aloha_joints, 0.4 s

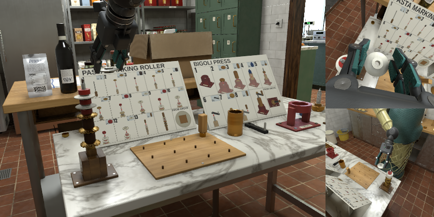R joints 126 -10 63 96 72 49 96, 694 389 307, 64 30 -71, 43 -90 1, 52. Torso joints 642. Camera -57 331 373, 96 -11 -27, -13 -99 -4
[2.195, -0.179, 1.093, 1.678, 1.262, 0.852, 1.668, 0.46, 0.642]

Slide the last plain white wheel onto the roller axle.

[2.209, -0.272, 1.145, 1.611, 1.315, 0.898, 1.668, 0.37, 0.642]
